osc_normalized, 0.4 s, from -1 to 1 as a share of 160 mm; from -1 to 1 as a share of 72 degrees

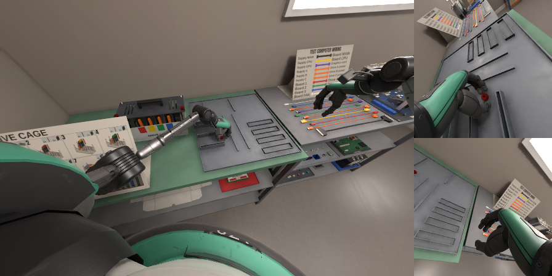R 609 -274 236, 0 -1 -100, 96 27 -1, 28, tips 15 25 124, 24 68 125, 7 68 125, -10 40 66, -21 39 60. L 556 84 18, 0 1 -100, -70 71 1, 25, tips 16 -27 124, 24 -67 125, 6 -67 125, -10 -40 66, -21 -39 60. Base. Head 17 49. Camera 86 22 571, 61 19 -77, 28 -96 -1

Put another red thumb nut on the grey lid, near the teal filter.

[0.000, 0.000, 0.000, 0.000, 0.000, 0.000, 0.42, 0.000, 0.000, 0.000, 0.000, 0.000, 0.000, 0.000, 0.000, 0.000, 0.000, 0.000, 0.000, 0.000, 0.000, 0.000, 0.003, -0.001, 0.002, 0.000, 0.000, 0.000, 0.63, 0.002, -0.049, -0.010, -0.004, 0.017, -0.001, 0.000, 0.025, -0.006, 0.000, 0.001, -0.008, 0.000, 0.000, -0.011, 0.000, 0.000, 0.000, 0.000, 0.000]
